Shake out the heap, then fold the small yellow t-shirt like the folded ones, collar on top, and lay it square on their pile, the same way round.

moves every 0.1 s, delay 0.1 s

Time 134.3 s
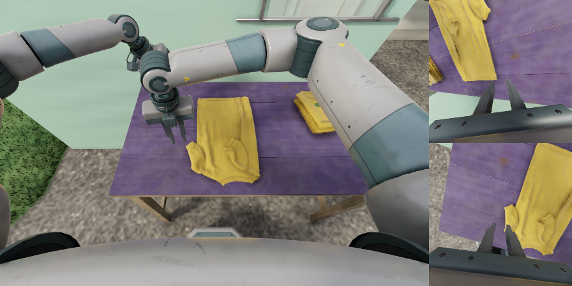C558 R474632335500600501599500516028e557557344 L462632402541591513409540507033e383558326 E500558

R521497505501502500500 L482498491499499504500
R524497506501502500500 L480497489499499504500
R526496508502502500500 L477497486499499504500
R528496511 L476496482498500504500
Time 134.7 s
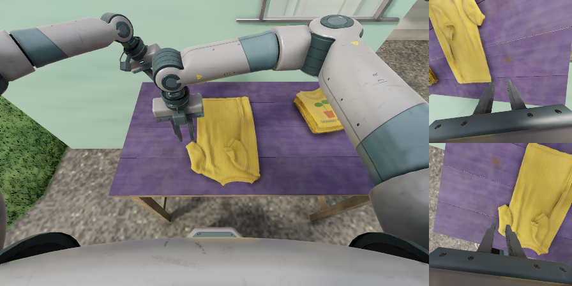C558 R481631338500600502599500514028e565556344 L455632399536592512407536505033e379557324 E500558

R530495514502501500500 L475496479498500505500e485490489
R532495518502502500500 L476496475498500505500
R533495521 L477496471498500505500
R533495525502502500500 L480496466498500505500
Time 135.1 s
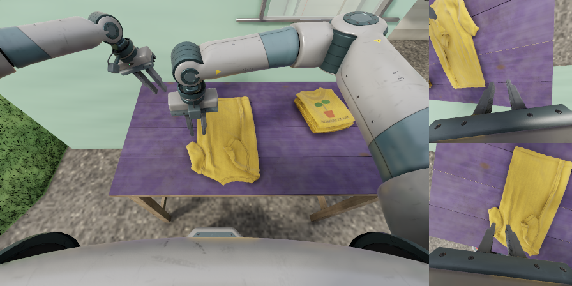C558 R491630344500600504599499512028e576554343 L447631391531595510405531505033e373553319 E500558

R531495528502502500500 L483496463498500505500
R529495533502502500500 L488497459498500506500
R526496537502502500500 L493498456498500506500
R522497542502502501500 L500499454498499505500e489493489
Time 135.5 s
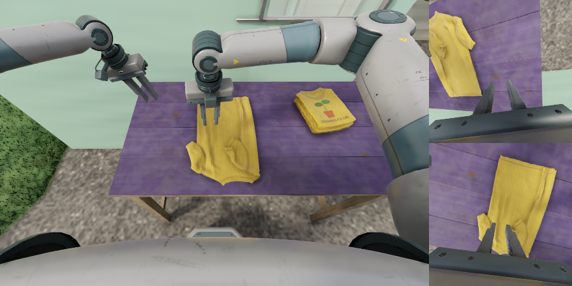C558 R500629353500600506599499510028e584553342 L442630380526596509403525504033e367552314 E500558

R517498545502502501500 L506500454498499505500
R511499547503502500500 L513502455497499505500
R505501548503502500500 L519503457497500506500
R499503549503502500500 L525505460497500505500
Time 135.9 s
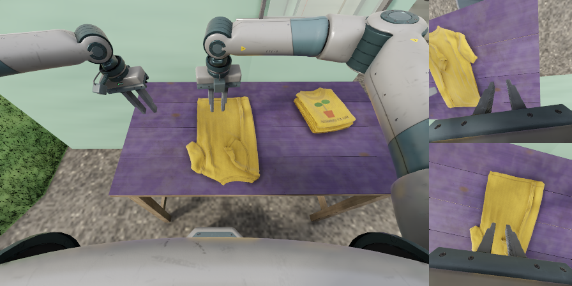C558 R506629371500600508600500508028e587553341 L444631363519598507402519502033e363550310 E500558

R494505549502502500500 L529507462498500505500
R489507547503502500500e471504505 L533509466498500505500
R484509544503502500500e466504505 L536511470498500505500
R481512541503502500500 L536513475498500505500e531504528
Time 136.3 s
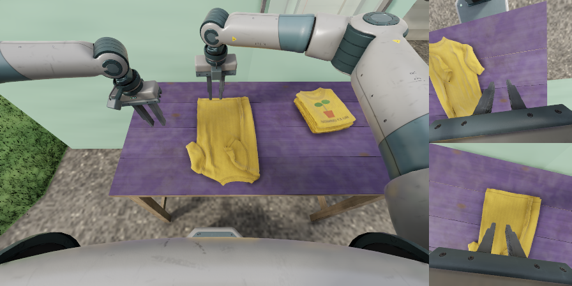C558 R503631388500599510600499505028e579555343 L455634351513599505401513502033e370550316 E500558

R478516538503502501500 L536515478498500505500
R477519533503502501500 L535517482498500504500
R477523529 L534520484498499504500
R478525524503502500500 L532522487498499504500
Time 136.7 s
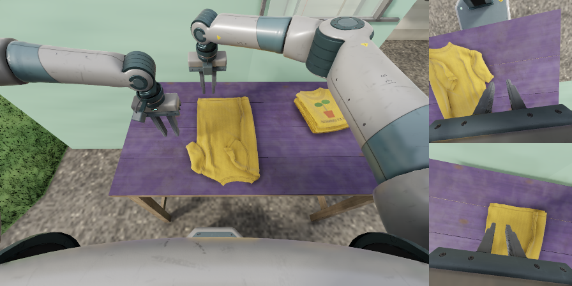C558 R496636399500599512600500503028e568557344 L465639345508600503400508501033e378552323 E500558

R480527519 L529523490499500504500
R483529515503502500500 L524525493499500503500
R486530511 L519526495499500503500
R489529508 L515526496499500503500
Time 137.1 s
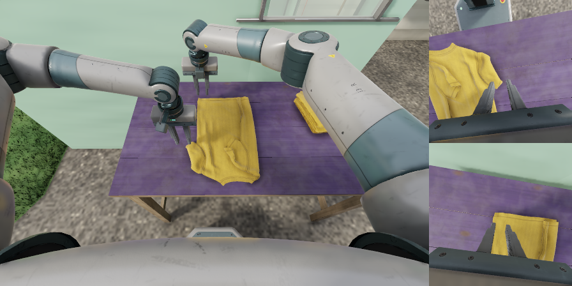C558 R489648406500599514600499501028e553565342 L475649342503600501400503501033e392559332 E500558

R492527505502501501500 L511525497499500503500
R496525504 L508524498
R498523503 L505521499
R499519502501500500500 L503518499
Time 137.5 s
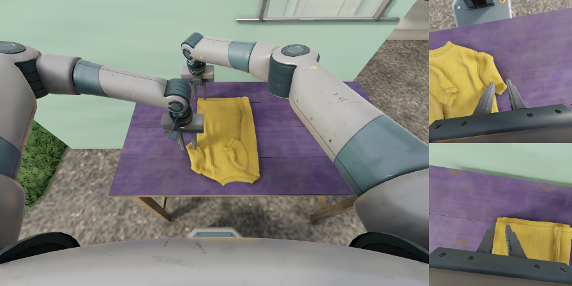C558 R486657409500599515600500500028e547571341 L478657341500600499400500501033e398565334 E500558

R499516500 L502515499
R500512500 L501512499
R501509500 L502509499e504504501
R501505499 L501506499
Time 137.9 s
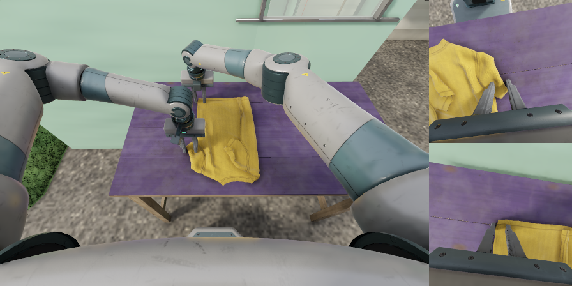C558 R486662409500599516600500500028e544574340 L479662341500600500400500501033e399568334 E500558

L501502499501500500497
hold
hold
hold
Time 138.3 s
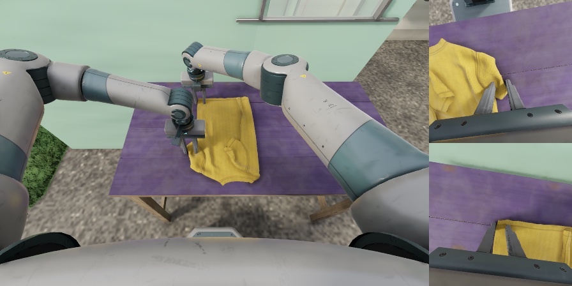C558 R486663410500599516600500500028e544574340 L479663341501600500400501501030e399567334 E500558

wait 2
R501501499 L500501499500499501503
R501501499500500500491 L500502499500499501493
R502502499 L501502499
R503502498500500500494 L501502499500500500490
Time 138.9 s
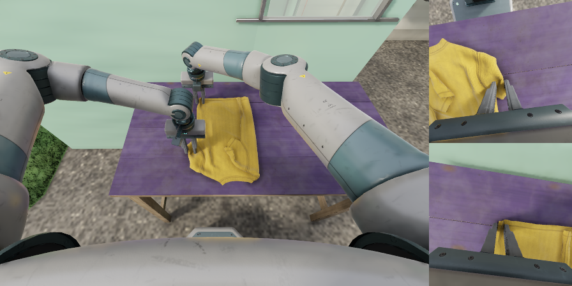C558 R486663410500599516600500500019e543575340 L479663342500600500400500500023e399568334 E500558

R504501498 L501502499499500500490
R504501498500500500495 L501502499499500500495
R505502499 L502502499500500501500
R505502499500500501495 L502502499500500501495
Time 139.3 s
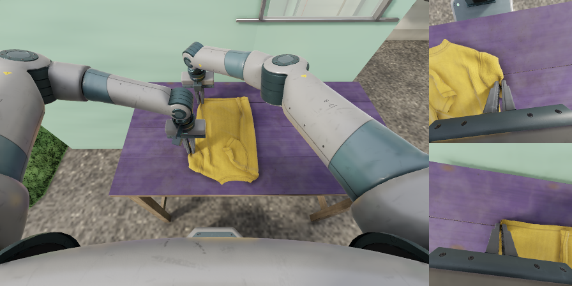C558 R487663410501599516600499500007e545574340 L479663342501600500400501500008e400568334 E500558

R505501499 L502502499
R505502499 L502502499
hold
hold
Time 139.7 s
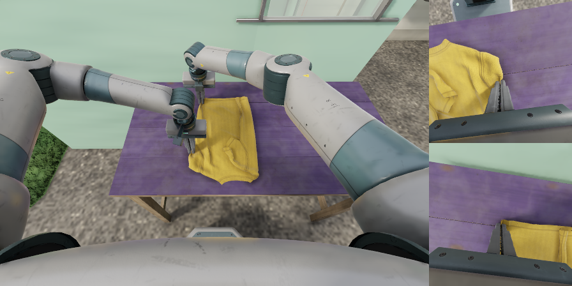C558 R488663410500599516600500500003e546574340 L480663342500600500400500500003e400568335 E500558

hold
hold
R504499499500500501500 L502496499
R505496499500500503500 L503491499500500501500
R507493499500499505500 L504485499500501502500
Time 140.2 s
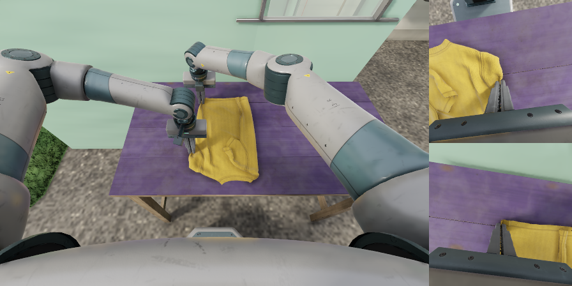C558 R488663410499599516600501500003e548574340 L480662341500600500400500500003e401567335 E500558

R507490498500499506500 L506481499500501503500
R507488498500499507500 L508479498500501503500
R507487498500499508500 L510478498500501503500
R509487499500499509500 L513477498500501503500
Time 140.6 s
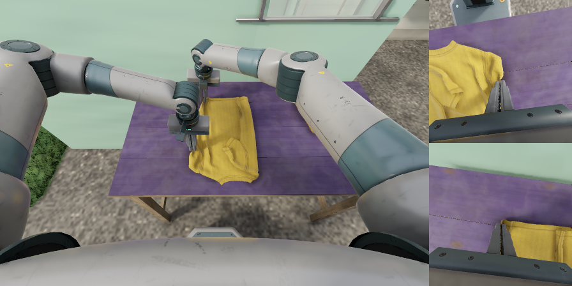C558 R490660409492598516600507501003e554573341 L482656341497600500400497501003e403564336 E500558

R511487499500498510500 L517477499500501503500
R512488499500498511500 L523477499500501504500
R514488499500498512500 L527479498499501504500
R515489499500498512500 L531481498500502504500
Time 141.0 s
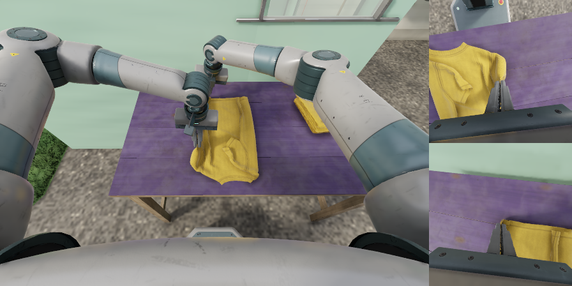C558 R494655409479597516598521503003e569573341 L489648341493600500400493503003e413558340 E500558

R516491499500498512500 L534484498500502504500
R516493499500498512500 L536488498500502504500
R517495499500498512500 L536491499500501504500
R517497499500498512500 L535496498500501504500e545498506
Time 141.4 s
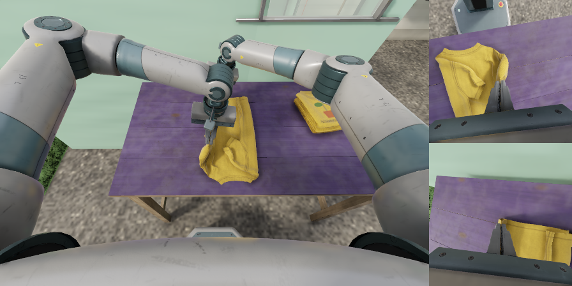C558 R499653409465593515594534506003e582576339 L501644341488599500401488505003e427556343 E500558

R517500499500498512500 L533499498500501504500e543500504
R515502498500498512500 L530504498500502504500e541503502
R514503499500498512500 L527508498500502503500e536505501
R512505499500498511500 L524512498500502503500e533508500
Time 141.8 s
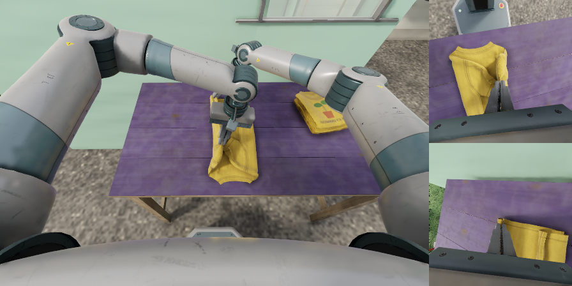C558 R505655409452587514588547508003e591582335 L511646340483598499402483507003e441557344 E500558

R511507499500499511500 L521513498500501503500e530510499
R509506499500499510500 L518513499500501503500
R508507499500499509500 L516515499500501503500
R506507499500499508500 L513516498501501503500
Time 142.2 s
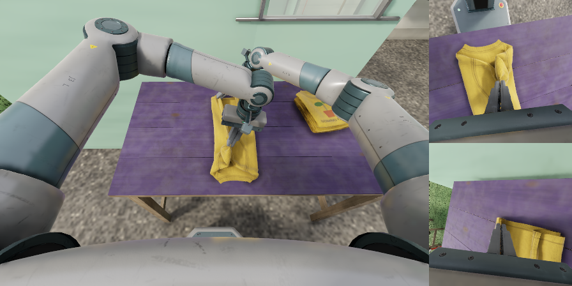C558 R508656409442580513581557509003e596587331 L518649340479598499403479508003e451559344 E500558

R505507499500499507500 L510516498
R504507499500499506500 L507514499501501502500
R502506499500499505500 L505513499
R501504499 L503508498
